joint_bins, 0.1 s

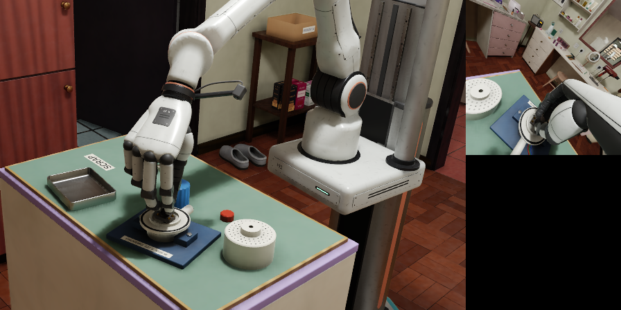R joints -4 15 106 25 35 -62, 663 125 96, 0 0 -100, 84 54 -1, 11, tips 21 49 176, 34 81 178, 9 83 178, -14 57 94, -30 56 85. Torso joints 460. Base. Camera 1233 981 671, -59 -69 -42, -78 62 8

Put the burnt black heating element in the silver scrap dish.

128 128 128 128 128 128 11 128 130 128 128 127 128 128 129 128 128 128 128 128 128 128 128 128 128 128
